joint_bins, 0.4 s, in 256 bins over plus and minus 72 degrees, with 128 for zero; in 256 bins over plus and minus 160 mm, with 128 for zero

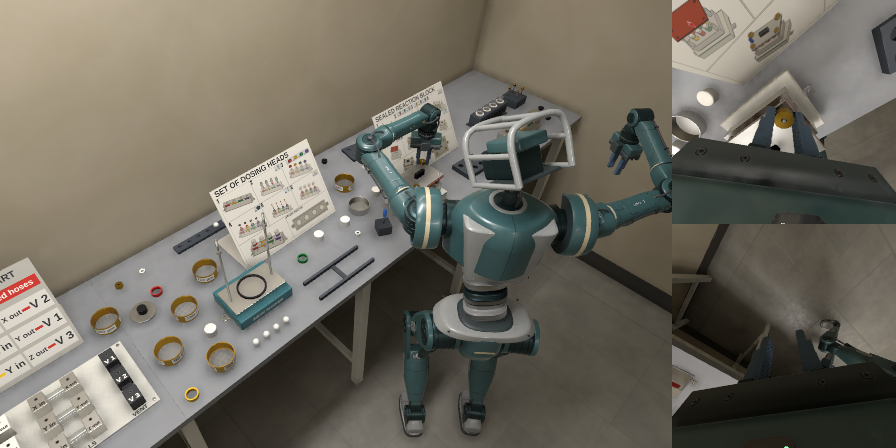R joints 104 71 -87 77 91 -106 85, 455 -504 1021, 0 0 -100, -98 -20 0, 33. L joints 100 34 -95 83 -81 91 -135, 525 170 962, 0 -1 -100, -7 -100 1, 25. Torso joints 340. Base. Camera -971 407 2094, 71 5 -71, 7 -100 0

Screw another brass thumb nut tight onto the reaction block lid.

128 128 128 128 128 128 128 77 126 128 131 128 126 130 82 39 128 128 128 128
